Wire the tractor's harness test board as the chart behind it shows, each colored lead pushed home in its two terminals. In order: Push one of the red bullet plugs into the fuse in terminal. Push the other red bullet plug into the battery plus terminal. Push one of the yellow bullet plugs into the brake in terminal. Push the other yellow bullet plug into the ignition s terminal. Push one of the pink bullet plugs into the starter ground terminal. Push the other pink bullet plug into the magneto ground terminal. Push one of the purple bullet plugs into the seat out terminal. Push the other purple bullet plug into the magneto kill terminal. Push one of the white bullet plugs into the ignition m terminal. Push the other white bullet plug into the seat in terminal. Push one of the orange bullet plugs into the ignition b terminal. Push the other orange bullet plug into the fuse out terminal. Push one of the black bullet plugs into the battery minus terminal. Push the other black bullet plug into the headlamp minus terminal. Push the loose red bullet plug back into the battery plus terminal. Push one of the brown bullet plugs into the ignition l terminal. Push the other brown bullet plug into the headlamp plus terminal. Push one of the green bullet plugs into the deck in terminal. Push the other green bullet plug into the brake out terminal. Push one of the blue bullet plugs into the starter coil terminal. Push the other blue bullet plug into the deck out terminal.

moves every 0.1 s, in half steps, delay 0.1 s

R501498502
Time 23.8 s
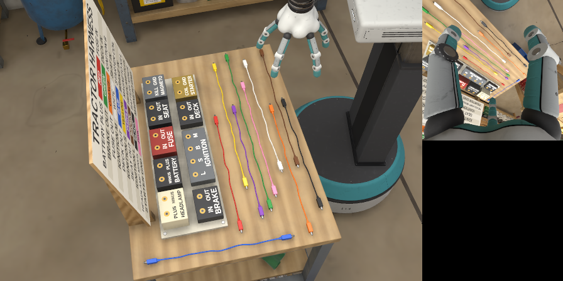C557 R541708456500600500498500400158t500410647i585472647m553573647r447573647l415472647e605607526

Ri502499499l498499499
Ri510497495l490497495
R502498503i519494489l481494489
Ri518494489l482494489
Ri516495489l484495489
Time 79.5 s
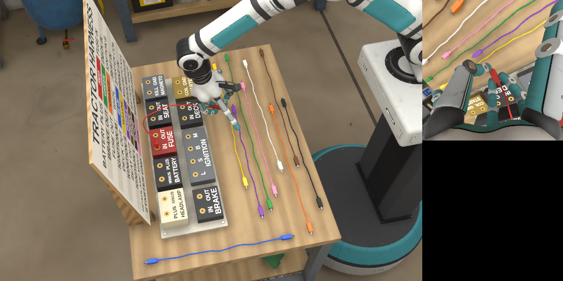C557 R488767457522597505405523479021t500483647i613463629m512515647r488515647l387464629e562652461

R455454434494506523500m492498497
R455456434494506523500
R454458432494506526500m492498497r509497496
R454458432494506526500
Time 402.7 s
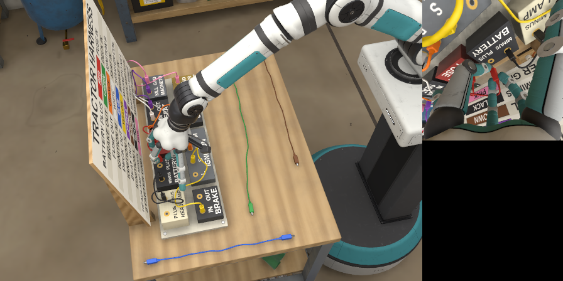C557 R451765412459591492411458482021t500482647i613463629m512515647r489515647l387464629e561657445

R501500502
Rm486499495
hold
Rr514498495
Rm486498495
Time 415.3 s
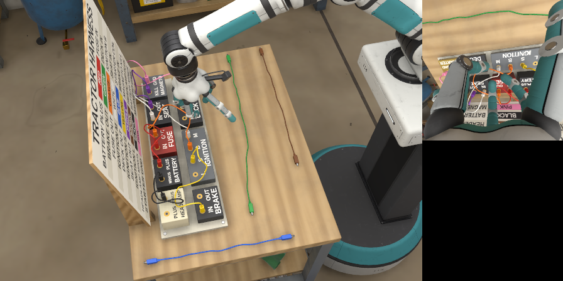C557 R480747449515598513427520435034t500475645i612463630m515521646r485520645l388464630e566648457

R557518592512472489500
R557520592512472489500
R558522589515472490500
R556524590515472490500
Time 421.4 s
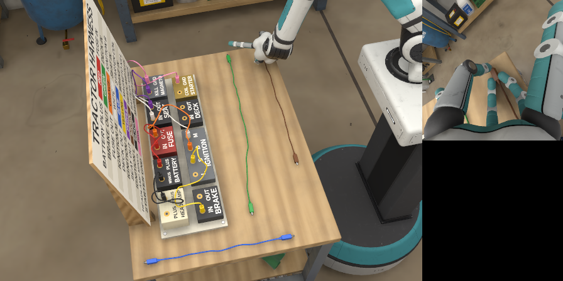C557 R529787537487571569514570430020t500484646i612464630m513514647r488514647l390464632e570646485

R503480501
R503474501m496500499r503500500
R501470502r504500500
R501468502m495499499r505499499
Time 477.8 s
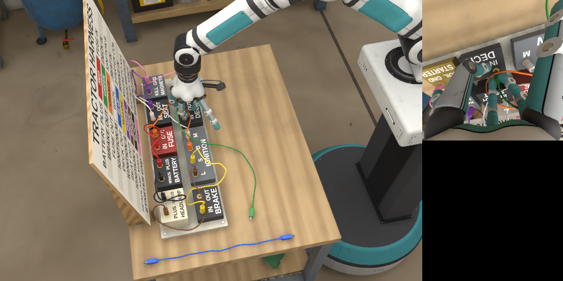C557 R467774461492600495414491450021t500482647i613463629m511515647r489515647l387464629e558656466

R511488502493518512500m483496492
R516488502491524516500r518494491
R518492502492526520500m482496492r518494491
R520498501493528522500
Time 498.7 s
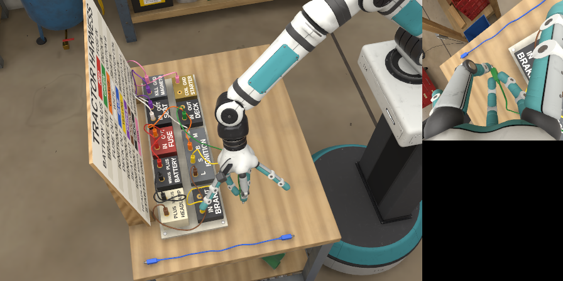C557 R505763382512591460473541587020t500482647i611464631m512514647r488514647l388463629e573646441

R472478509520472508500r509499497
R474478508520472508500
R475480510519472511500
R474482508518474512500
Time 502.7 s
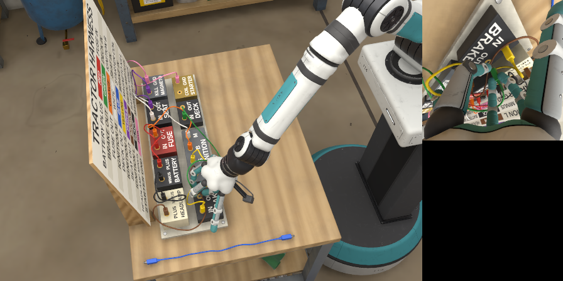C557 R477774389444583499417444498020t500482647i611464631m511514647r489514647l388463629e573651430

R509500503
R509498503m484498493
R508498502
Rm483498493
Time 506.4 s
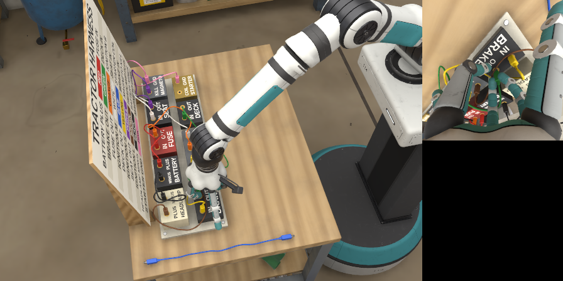C557 R481775390490600500400490499021t500482647i611464631m511515647r489515647l388463629e564660432

R504506502
R504508502
R504508502m480492490
R504508502
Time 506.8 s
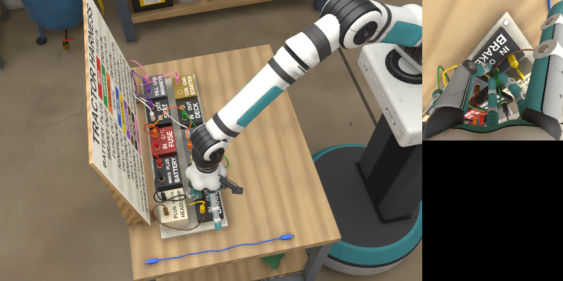C557 R481775389490600500400490498020t500482647i611464631m511515647r489514647l388463629e564660432

R504508502m480492490
Rm480492490r521495491
R505508504m480492490
hold
Rr521496491
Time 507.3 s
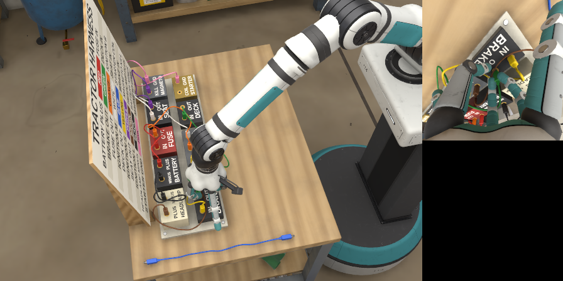C557 R480775389490600500401490498019t500482647i611464631m511514647r489514646l388463629e564660432

Rm479493490
hold
R505510504m479493489
R507512503r522497491
R507514503
R505514504
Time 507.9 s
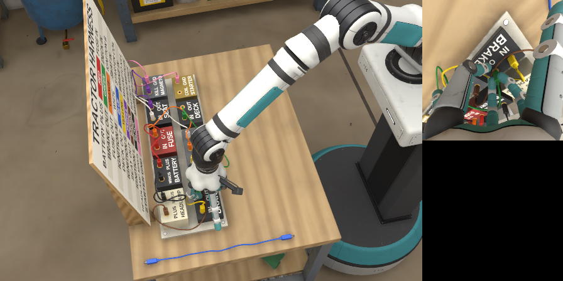C557 R481776389490599500401490498019t500482647i611464631m511513646r489513646l388463629e564661432

R505516504m479494490
hold
R508516504
R507512503m479495490r522498491
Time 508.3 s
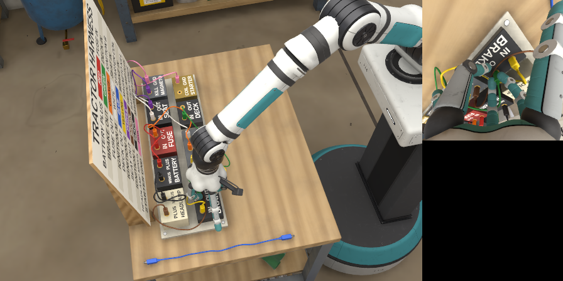C557 R481777389490599500401490498018t500482647i611464631m511513646r489513646l388463629e563661432

hold
Rr522499492
Rm478496491
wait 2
R505504504m478497491r523499492
R505496504
R505494504r523499492
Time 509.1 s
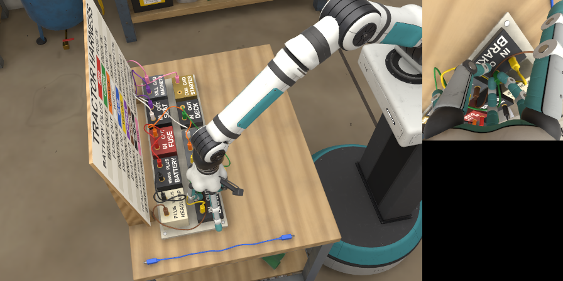C557 R481776389490600500400490498019t500482647i611464631m511514647r489514647l388463629e564661432

R505492504
Rm477496489
Rr522497490
Rm477494488
Rr522496489
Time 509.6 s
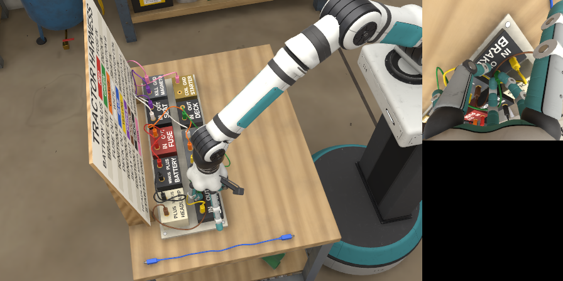C557 R481776390491600500400491498022t500482647i611464631m512516648r490516648l388463629e564660432

Rt500499500m477494487
R508500502t500496500m479497488r519500489
R514506503t500492500m482501488r516503490
R517506503t500490500m485504489r514506490
R517504503t500489500m488506490r510508492
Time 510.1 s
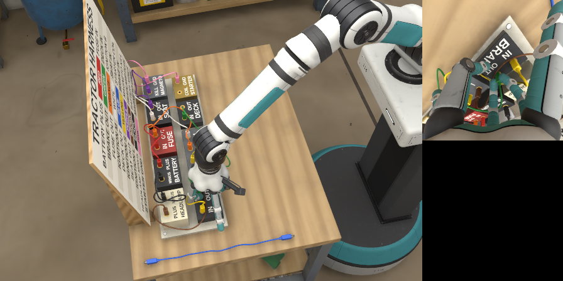C557 R483777390491600500400491498033t500475647i612464630m512522645r489522645l388463629e565659432

R514500503t500489500m491507492r507510493
R512498504t500490500m492508494r506511495
R511498502m495505496r503507497
R509496503m496503498r501505499
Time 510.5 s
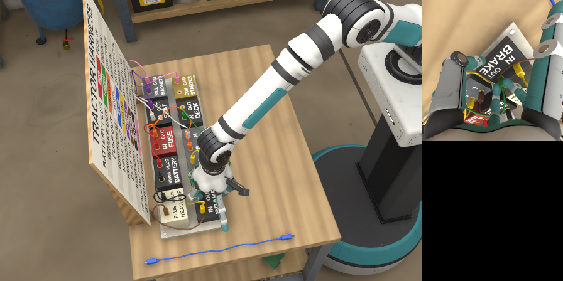C557 R486778390491600500400491498056t500463647i612464630m512533642r488534642l388463629e565659432

R508496504m497501499r500502500
R509498503m499499500r500501501
R511498502m500499501r499499502
R509500503m501498502r498498502
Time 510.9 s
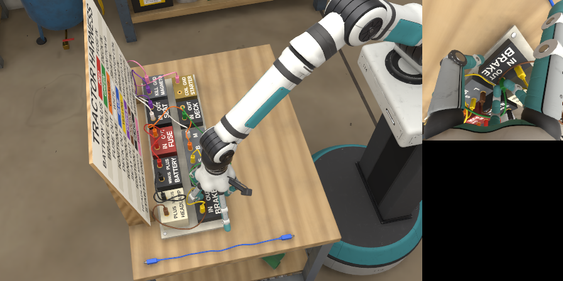C557 R487778390491600500400491498060t500462647i612464630m513535642r486537643l388463629e566657432

R507500503m502498503r497497503
R504500502i502499498m506498504r494496503
Rm508497503r493496502
hold
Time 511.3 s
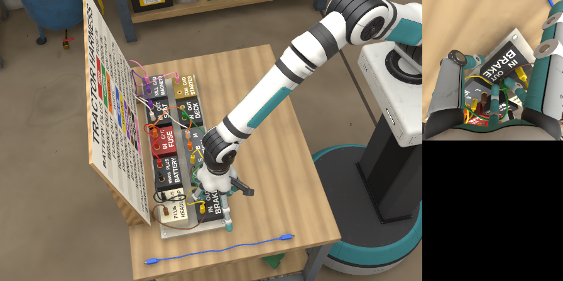C557 R488778390491600500400491498059t500462647i613463629m520532647r479532647l388463629e567657432

R505494504i500500499m504498500
R507488503
R506478501m501500500
R504470502i503499497
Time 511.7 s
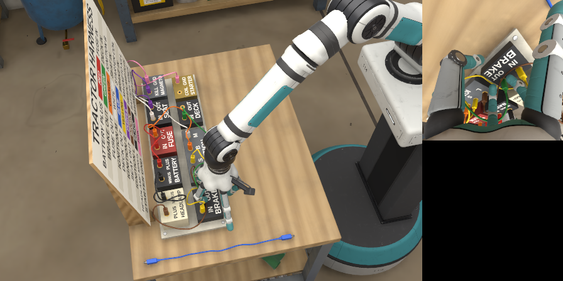C557 R489776390491600500400491498060t500462647i610465632m522530646r478531647l388463629e568656432

R502476503i504499496
Ri504499496
Ri504499496
hold
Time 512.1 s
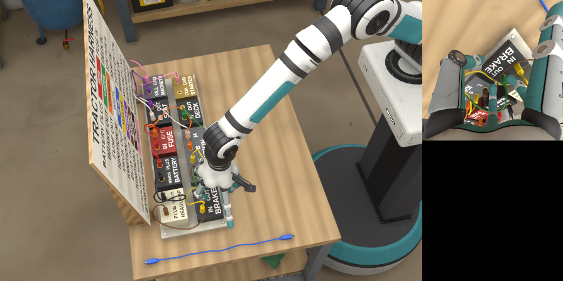C557 R489773390491600500400491498060t500462647i610464632m522531647r478531647l388463629e568654433

hold
R503476501499500491500t500502500i502499498m499498500r501498500
R504452499498498482500t500505500m497496500r503496500
R511432495495498479500t500505500m497496500
R524424486495500479500t500505500m497496500r503496500
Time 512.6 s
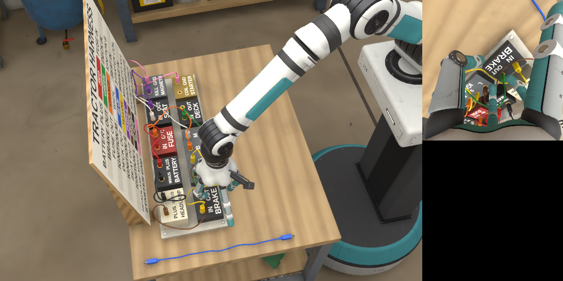C557 R490767389500600499400500498054t500465647i611464631m521528647r480529647l388463629e568654434

R544436473497498478500t500505500m497496500r503496500
R561462461497498478500t500505500m497496500r503496500
R567490457497498478500t500504499m498497499r502497499
R571510455497498478500t500513495i499500500m493491496r506491496l504502504
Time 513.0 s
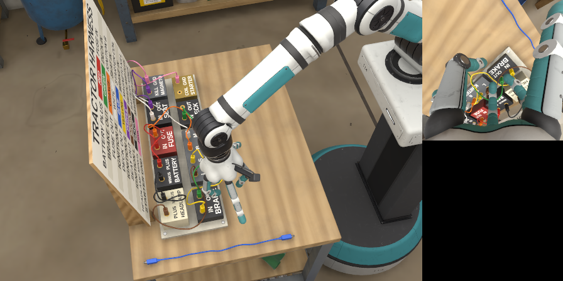C557 R502756381518598496402518496042t500472647i611464631m517524647r483524646l388463629e571652432

R571526455497498478500t500502500i502499498m499499500r500499500l499500500
R570534457495498479500t500498501i503499497
R567540460495498479500i504499496r498503502
R565542461495498479500i503499497
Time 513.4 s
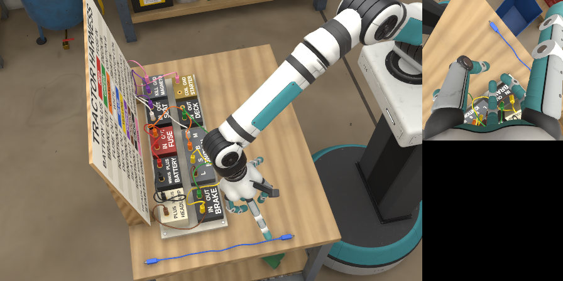C557 R516762372531595494405531495037t500474646i611464631m515521646r484522646l388464630e571656426

R565548464497498478500i503499497
R561550469497498478500
R551552475495498479500
R540550485497498481500
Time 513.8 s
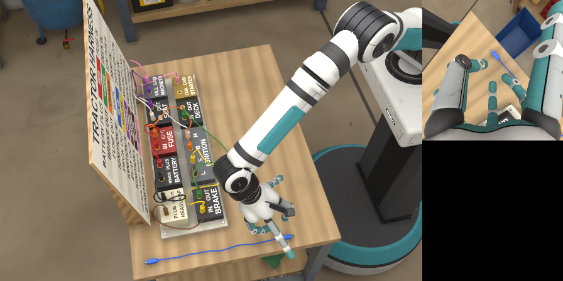C557 R531774363548587493413548492039t500472646i612464630m516522646r484523646l389464630e569664420

R524538493498498482500
R513524498497498485500
R507512503496498491500
hold
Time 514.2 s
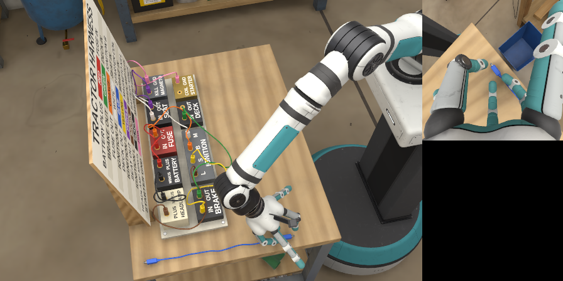C557 R535780362557582493418557490039t500472646i612464630m516522646r484523646l389464630e565671418

hold
hold
R507508500
R513520501500498500500
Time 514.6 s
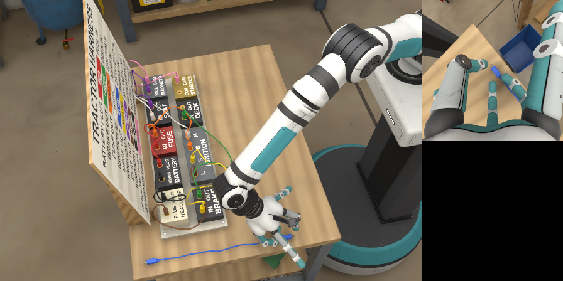C557 R535781362558581492419557489039t500472646i612464630m516522646r484523646l389464630e565672418

R516522502
R514516503500498500500
R509512503
R504508502
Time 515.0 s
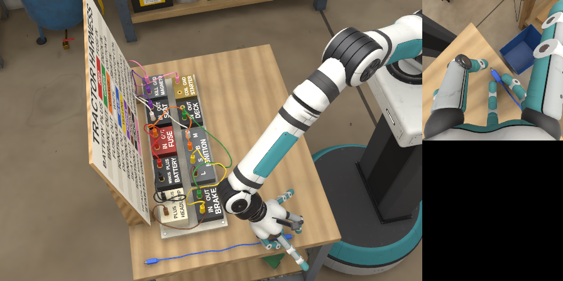C557 R538786362558581494419557488039t500472646i612464630m516522646r484522646l389464630e565673417

R501504502
Rr499502501
R504500502500498500500
R504500502r499504502
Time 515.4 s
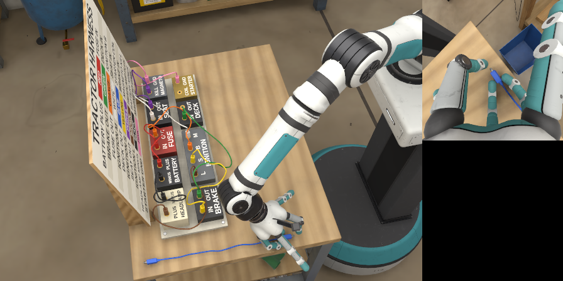C557 R538786362558581494419557488038t500472646i612464630m516522646r484520645l389464630e565674417

Rt500501500i501500499m499499500r500502501
R502502503t500505500m497496500r502499501
R502504503
R502506503t500505500m497496500r502499501
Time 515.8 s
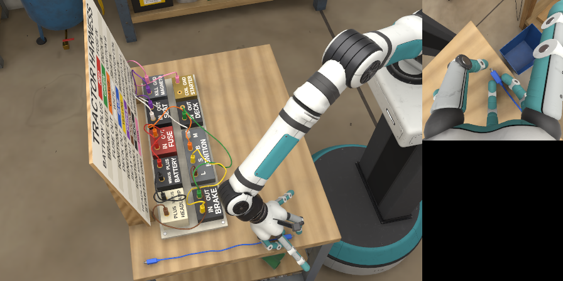C557 R538787362558581494419557487031t500476646i611464631m514520647r486518645l389464630e565674416

Rt500505500m497496500r502499501
Rr502499502
R504502502t500506497i501499499m496495497r502499499l500500499
Rt500513492i498500501m492490493r507493495l502501502
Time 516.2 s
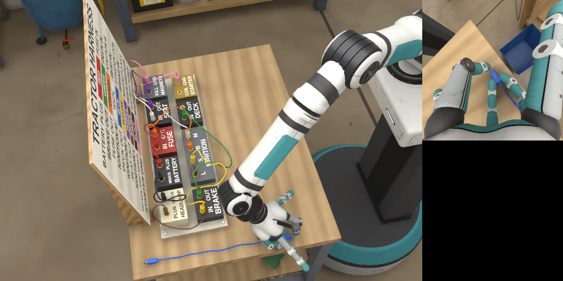C557 R538787362558581494419557487023t500481646i611464631m513516647r488514645l389464631e565674416

Rt500499501i503499497m498499500r501502501l497499497
Ri502499498l496499496
Ri503499497m499504502r501506503l496499496
Rm498502501r502506503
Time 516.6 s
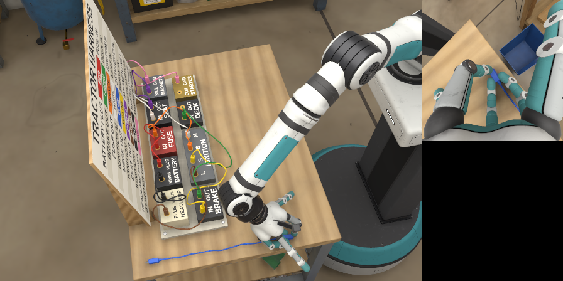C557 R538787361558581494419557487021t500482646i612463629m513515647r488512645l389464631e565674416

Rm497502500l497499497
Rr502506503
Rm496501500r502507503
Rr502507502
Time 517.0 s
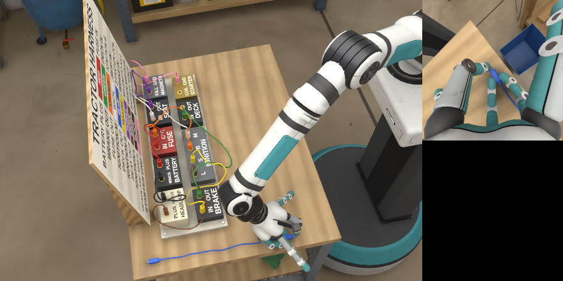C557 R538787362558581494419557487022t500481647i613463629m513516647r488513646l389464631e565674416

Rm496501499r502508502
hold
Rm495501499r502509502
Rt500502500m496500499r503505501l499499499
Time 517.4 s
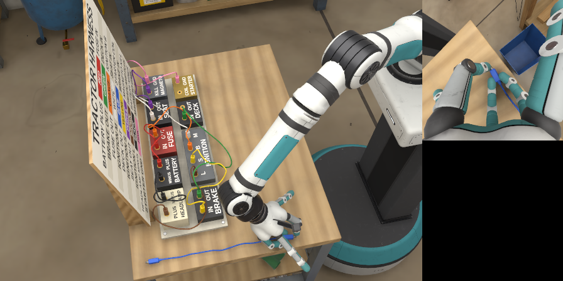C557 R538787362558581494419557487023t500481647i613463629m513516647r488513647l388464630e565674416

R501498502m496498499l498499498
R501496502m495498499
R501488502l499500499
R502480503m494497498
R502472503r504502500
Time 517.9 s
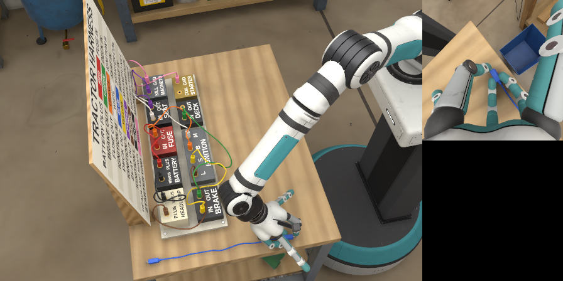C557 R538785362558581494419557487023t500483647i613463629m512516648r487517648l387463629e566673417

R499468503r505500499
R501466502m494497497r506499498
R501468502
R501474502r507498497
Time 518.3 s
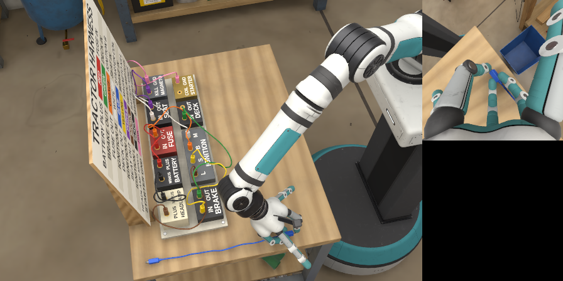C557 R538779362558581494419557487022t500483647i613463629m511515647r487517648l387463629e567669418

R502482503m494498497r507498497
R502488503r507497497
Rm493498497r507497497
Rm493499498r508497497
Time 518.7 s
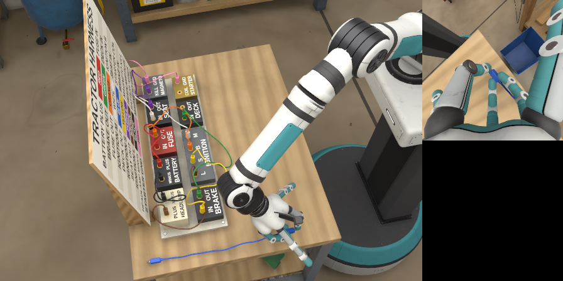C557 R538776362558581494419557487021t500483647i613463629m512514646r488516647l387463629e568668418

hold
hold
R512484514499500506500m492499498r509497497
R525472526501500512500
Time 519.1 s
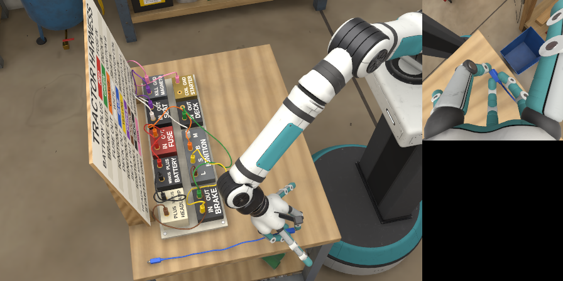C557 R538776362558581494419557487021t500483647i613463629m512514647r488515647l387463629e569665419

R545474545502500513500m491499497
R557486560501498512500r509497497
R567496571499498513500r509498496
R570502576500498514500m490498496r509498496
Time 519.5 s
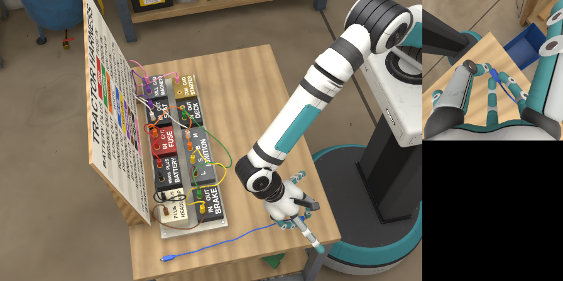C557 R548772372550587494414549487020t500482647i613463629m512514647r489514647l387463629e578649426

R569506581502498513500
R563508586501498512500
R548506593501498512500r510499497
R536504599501500512500m489499497
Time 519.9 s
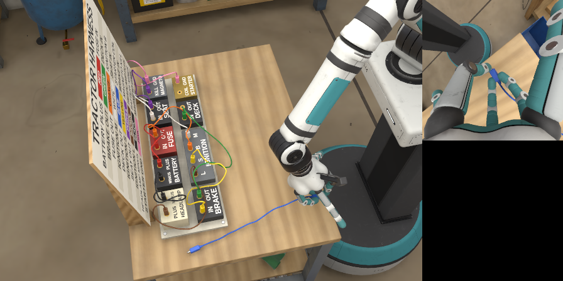C557 R562774390541591495409540486020t500482647i613463629m512514647r489513646l387463629e588637436

R525502601501500512500
R517502604502498513500m489499496
R508500605502498513500
R500500607502498513500m489498496r511499496
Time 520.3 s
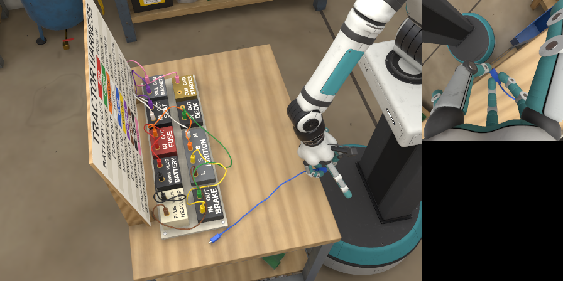C557 R567775413532595495406531486020t500482647i613463629m511515647r488514647l387463629e595630447

R494500605502498513500m488498496
R488498604502500513500
R486496604502500513500r512499496
R483496603503498512500m488498495
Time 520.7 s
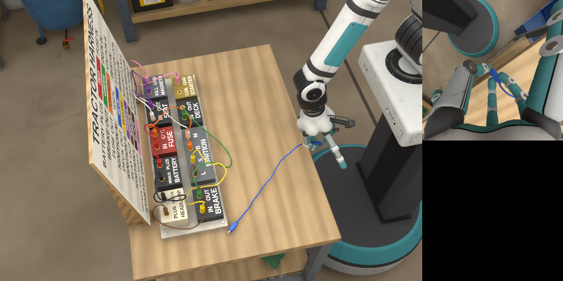C557 R565775436522597495403521485020t500482647i613463629m511515647r488514647l387463629e600626458

R478498604503498512500r512500496
R476498603502500513500m487498495
R471496604502500513500
R468494603502498513500r513500496
